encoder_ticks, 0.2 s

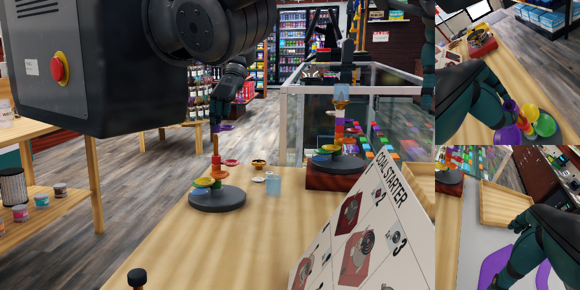R joints 18 138 -27 135 100 -25 35, 404 -399 339, 0 0 -100, 100 0 0, 96, tips 15 -12 123, 21 106 124, 4 106 125, -13 107 122. L joints 89 37 -97 95 123 -97 -93, 414 144 228, -7 18 -98, 90 44 2, 10, tips 15 -29 124, 15 -63 125, 7 -45 63, -10 -42 56. Torso joints 420. Base. Camera -326 -595 437, 69 68 -25, 70 -71 -2
2251,3615,1738,3589,3189,1764,2446,96,15,-12,123,21,106,124,4,106,125,-13,107,122,3059,2472,947,3129,3450,950,994,10,15,-29,124,15,-63,125,7,-45,63,-10,-42,56,420,0,0,2048

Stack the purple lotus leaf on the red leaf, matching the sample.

2251,3615,1738,3589,3189,1764,2446,96,15,-12,123,21,106,124,4,106,125,-13,107,122,3054,2472,946,3130,3441,954,989,0,16,-42,121,17,-51,121,6,-45,63,-10,-42,56,420,0,0,2048
